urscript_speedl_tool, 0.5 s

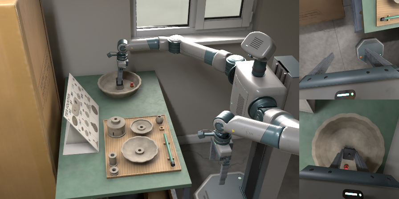R -202 1249 1979, -14 99 -2, -15 0 99, 43. L 289 1087 1018, 0 100 0, -12 0 99, 128. Base. Camera 1321, 0 58 82, 100 0 0

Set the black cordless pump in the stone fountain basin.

speedl(in_tool([-0.001, -0.003, 0.005, 0.00, 0.00, 0.00]), a=5) # right
rq_move(188) # right
speedl(in_tool([0.000, 0.000, 0.000, 0.00, 0.00, 0.00]), a=5) # left
rq_move(0) # left
set_base([0.000, 0.000, 0.000])
